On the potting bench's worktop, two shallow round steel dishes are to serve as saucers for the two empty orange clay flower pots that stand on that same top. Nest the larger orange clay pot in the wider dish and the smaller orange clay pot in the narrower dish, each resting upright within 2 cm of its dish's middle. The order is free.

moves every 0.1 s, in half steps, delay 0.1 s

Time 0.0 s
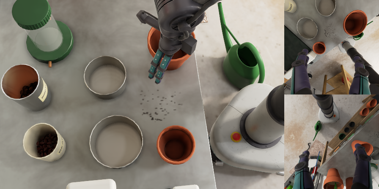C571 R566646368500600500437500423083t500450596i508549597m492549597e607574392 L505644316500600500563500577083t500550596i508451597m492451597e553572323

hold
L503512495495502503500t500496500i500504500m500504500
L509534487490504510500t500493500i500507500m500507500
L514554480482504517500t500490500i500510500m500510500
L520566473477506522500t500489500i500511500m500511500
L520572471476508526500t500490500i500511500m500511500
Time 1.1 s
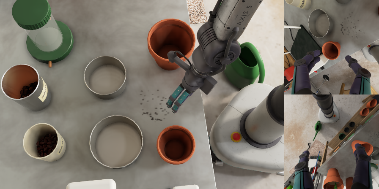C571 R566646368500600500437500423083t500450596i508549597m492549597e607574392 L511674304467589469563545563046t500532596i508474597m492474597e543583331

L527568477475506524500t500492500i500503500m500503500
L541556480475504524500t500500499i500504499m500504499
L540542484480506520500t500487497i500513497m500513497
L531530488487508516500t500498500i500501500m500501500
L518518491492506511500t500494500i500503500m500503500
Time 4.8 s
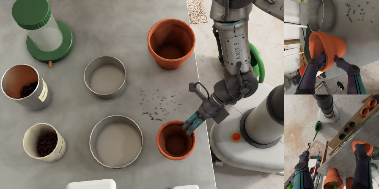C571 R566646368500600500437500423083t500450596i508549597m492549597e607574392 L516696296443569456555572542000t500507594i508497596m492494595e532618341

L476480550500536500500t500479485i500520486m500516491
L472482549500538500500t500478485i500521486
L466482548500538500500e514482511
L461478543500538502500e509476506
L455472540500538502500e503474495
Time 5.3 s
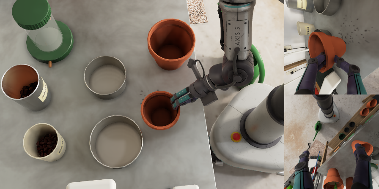C571 R566646368500600500437500423083t500450596i508549597m492549597e607574392 L509691310432570478567572521000t500507594i508497596m492495595e536611345

L447472538500538502500e498472487
L444474536500538500500e494474480
L438476533500538500500e487478471
L433480531500538502500e482486466
L431488529502538502500e478496465
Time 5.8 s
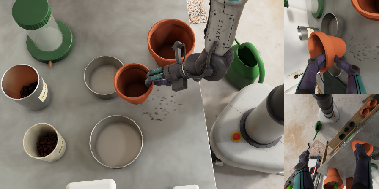C571 R566646368500600500437500423083t500450596i508549597m492549597e607574392 L494684321428569504569572496000t500507594i508497596m492495595e535604341

L431494527502538500500
L440500523500536500500
L452504517500534502500
L470508508500530502500
L485508503500522500500
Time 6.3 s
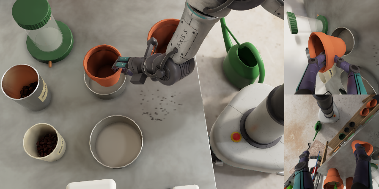C571 R566646368500600500437500423083t500450596i508549597m492549597e607574392 L475684328434569531562573471000t500507594i508497596m492495595e528606329

L494506501500512500500
hold
L502498500
hold
hold
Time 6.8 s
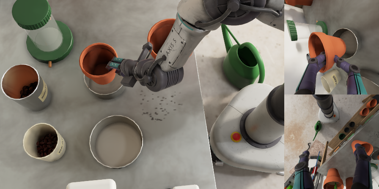C571 R566646368500600500437500423083t500450596i508549597m492549597e607574392 L474685329437569536560572466000t500507594i508497596m492495595e527608327

hold
L502522502
L501546506
L499554506
L501554504
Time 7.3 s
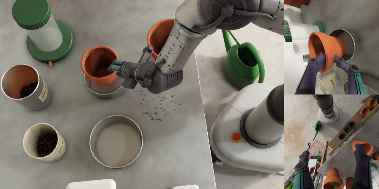C571 R566646368500600500437500423083t500450596i508549597m492549597e607574392 L474691330437569536560572466000t500507594i508497596m492495595e526612327

L502544502
L502532500
L502520500
L502512500t500484490i500517489m500512493
Lt500494497i500506497m500504498
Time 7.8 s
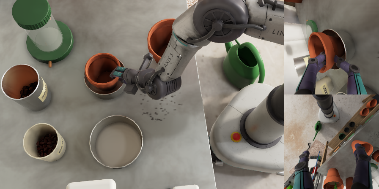C571 R566646368500600500437500423083t500450596i508549597m492549597e607574392 L474701330437569536560572466000t500507594i508497596m492495595e525623327

Lt500501500i500499500m500499500
hold
L500498500t500501500i500499500m500499500
Lm500499500
Lt500502500i500498500m500497500
Li500498500
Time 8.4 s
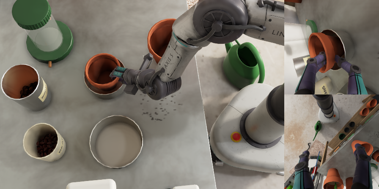C571 R566646368500600500437500423083t500450596i508549597m492549597e607574392 L474702330437569536560573466004t500509595i508495597m492493595e525623327

L500498500i500499500m500499500
L500496500t500504500i500496500m500497500
L502490498t500510500i500489500m500492501
L505472497t500516500i500485500m500488501
L513456496500502500500t500512501i500486500m500488501
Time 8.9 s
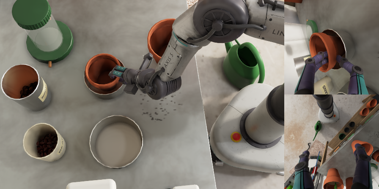C571 R566646368500600500437500423083t500450596i508549597m492549597e607574392 L474701330437569536560573466013t500514595i508491596m492489596e525622327

L537454499500510500500t500506501
L565460503500520502500t500500501
L583472502498526502500
L592480498498530502500
L594478498498534500500e511482515
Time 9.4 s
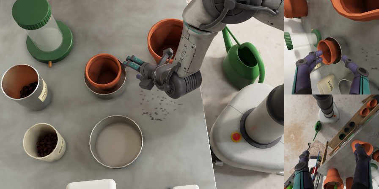C571 R566646368500600500437500423083t500450596i508549597m492549597e607574392 L487690330441569543554573458036t500525596i508477597m492477597e527610330

L593474504500534498500
L587476511500532498500
L580482518500530498500
L561494522500524498500
L539506520500518498500
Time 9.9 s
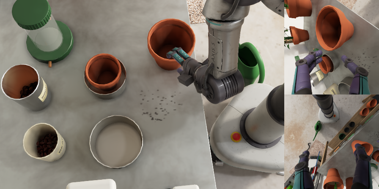C571 R566646368500600500437500423083t500450596i508549597m492549597e607574392 L512684332458569558540572443036t500524596i508477597m492477597e530605334

L520506510500510498500
hold
L500500500
hold
L500504502t500498500i500501500m500501500
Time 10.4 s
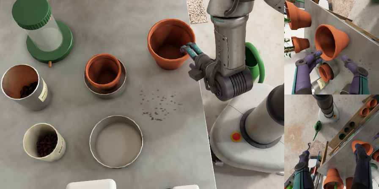C571 R566646368500600500437500423083t500450596i508549597m492549597e607574392 L518685335463570562536572440036t500524596i508477597m492477597e531606335

L496522509t500496499i500503500m500503500
L491544515t500488498i500509499m500509499
L491552516t500498500i500502500m500502500
L491546516t500497500i500504500m500504500
L493534513t500497501i500504501m500504501
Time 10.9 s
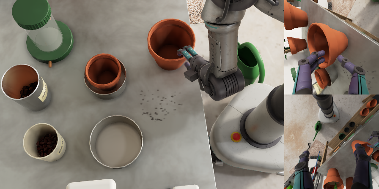C571 R566646368500600500437500423083t500450596i508549597m492549597e607574392 L516694338463570562536572440024t500517595i508482596m492482596e530613336

L496522507
L499510504t500499500i500501500m500501500
L500502502t500491497i500508498m500508498
Lt500499500i500502500m500501500
Li500501500m500501500
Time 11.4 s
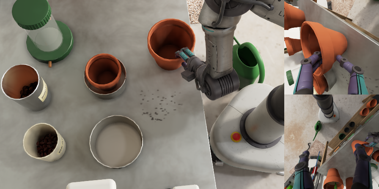C571 R566646368500600500437500423083t500450596i508549597m492549597e607574392 L515699340463570562536572440011t500511595i508488596m492488596e529618337

Lt500502502i500500501m500500501
Lt500497501i500504500m500504500
hold
Lt500494500i500505500m500505500
Lt500494500i500505500m500505500
Lt500497500i500505500m500503500
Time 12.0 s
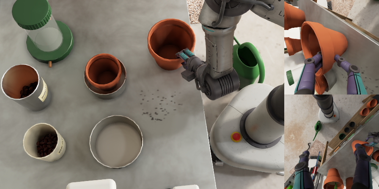C571 R566646368500600500437500423083t500450596i508549597m492549597e607574392 L515699340463570562536572440006t500509597i508492597m492491597e529618337

L500500500t500500499i500505500m500500499
Lt500497499i500502500m500503499
Lt500486493i500508496m500511496
Lt500476485i500516490m500518491
L500496500t500472478i500521485m500523486
L500478498t500473479i500521486
L498460491502498500500t500474481m500521488
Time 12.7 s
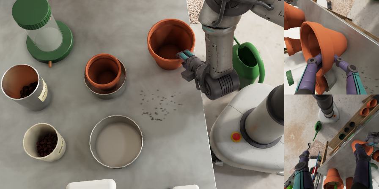C571 R566646368500600500437500423083t500450596i508549597m492549597e607574392 L515698340463570562536572440000t500506596i508495597m492493596e529618337

L487456465502486502500t500475481i500522485
L476456436502474502500
L467460418502468502500
L463466411501464504500
L457466408503464505500e487484453
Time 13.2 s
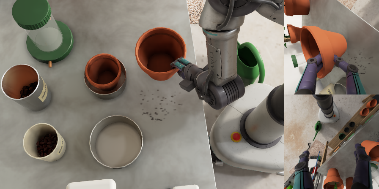C571 R566646368500600500437500423083t500450596i508549597m492549597e607574392 L510688328453569555545572447000t500505595i508495597m492494596e528609330

L455464409502466502500
L453468411502466500500
L451474411502466500500
L449484410500468500500
L449492416498472500500
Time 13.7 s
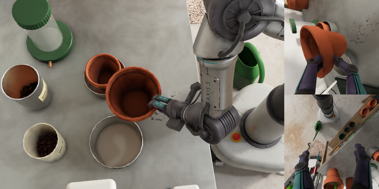C571 R566646368500600500437500423083t500450596i508549597m492549597e607574392 L497680302437568537559573465000t500505595i508495597m492494596e525604317

L460504433500476498500
L473510452500482498500t500476482i500523484
L487506475500490500500
hold
hold
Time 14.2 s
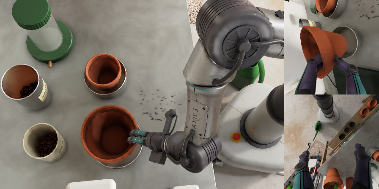C571 R566646368500600500437500423083t500450596i508549597m492549597e607574392 L487681286433570524566572477000t500505595i508495597m492495596e524606309

hold
L500498500
hold
L502512502498500502500
L503534505495500503500
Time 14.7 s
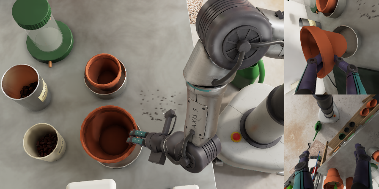C571 R566646368500600500437500423083t500450596i508549597m492549597e607574392 L487681286433570524566572477000t500505595i508495597m492495596e524606309

L503548507495500503500
L502552509494500501500t500476483i500523483m500519489
L502548509
L504538503498500502500
L502524500
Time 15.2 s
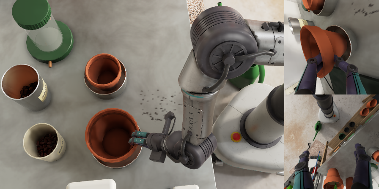C571 R566646368500600500437500423083t500450596i508549597m492549597e607574392 L487693288432571521566571474000t500505595i508495596m492494596e522616309

L500514500
L500508500500500500500t500486493i500513493m500510495
L502500500t500499500i500500501m500499500
Lt500501500i500499501
Lm500499500
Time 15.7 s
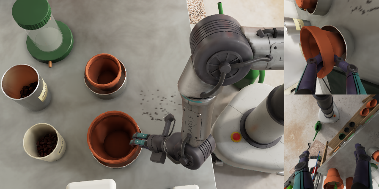C571 R566646368500600500437500423083t500450596i508549597m492549597e607574392 L487697288432571520565571473001t500506596i508495597m492494597e522620308

Lt500501499i500500499
Li500500499m500499499
Lt500505500i500496499m500496500
Lt500510500i500490499m500491499
L500498500t500504500i500495499m500497500
L500494500t500505500i500495500m500496500
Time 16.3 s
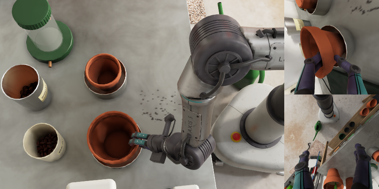C571 R566646368500600500437500423083t500450596i508549597m492549597e607574392 L487697288432570520565571473010t500511596i508490596m492489597e522620308

L502482498t500505500i500495500m500495500
L506466499t500509501i500492501m500491501
L517450497t500511500i500489500m500489500
L530438492t500512500i500488500m500488500e508454512
L547446487t500512500i500487500m500487500
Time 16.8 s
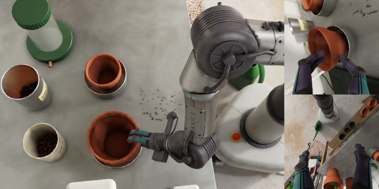C571 R566646368500600500437500423083t500450596i508549597m492549597e607574392 L489690287432570520565571473030t500522596i508480597m492480597e522613309

L564468484t500512500i500487500m500487500
L565482482t500511500i500489500m500489500
L551486482t500507500
L533488486m500496500
hold
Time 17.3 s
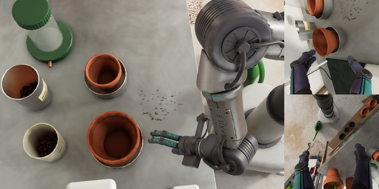C571 R566646368500600500437500423083t500450596i508549597m492549597e607574392 L504681283432570520565571473064t500538596i508463597m492463597e523607307

hold
hold
hold
hold
hold
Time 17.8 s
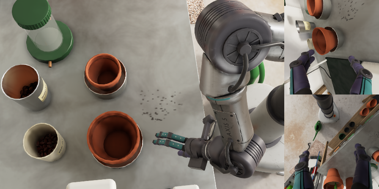C571 R566646368500600500437500423083t500450596i508549597m492549597e607574392 L505681282432570520565571473065t500539596i508462597m492462597e523607307

hold
hold
hold
hold
hold
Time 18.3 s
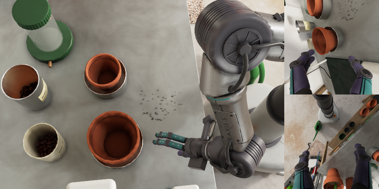C571 R566646368500600500437500423083t500450596i508549597m492549597e607574392 L505681282432570520565571473065t500539596i508462597m492462597e523607307

done
